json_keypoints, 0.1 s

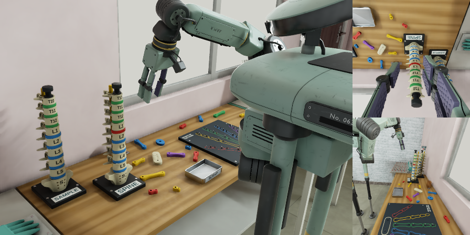R 556 106 392, 31 2 -95, -8 100 0, 42. Base. Camera -196 688 720, 68 -62 -39, -66 -75 3
{"arm": {"points": [518.2, 103.7, 505.8, 558.1, 75.6, 391.9, 553.0, 137.2, 391.7]}, "base": [0.0, 0.0, 0.000]}

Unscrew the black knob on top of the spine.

{"arm": {"points": [517.1, 102.3, 506.4, 557.2, 74.4, 392.5, 552.1, 136.0, 392.4]}, "base": [15.7, 13.5, 0.000]}
